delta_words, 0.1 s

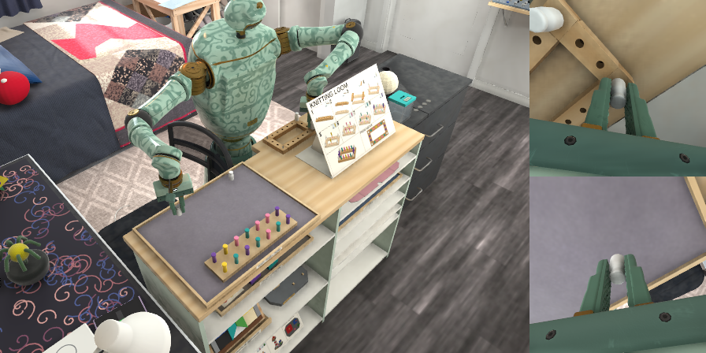R -294 959 910, 0 100 -1, -93 -1 -36, 17. L 184 1006 1438, 0 100 1, 99 0 -16, 17. Base. Camera 1050, -1 67 74, 100 2 0

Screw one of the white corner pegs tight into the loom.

R right 19 away 31 tipaway 1 ccw 9 close 9 L right 0 tipaway 0 close 10 B500500500
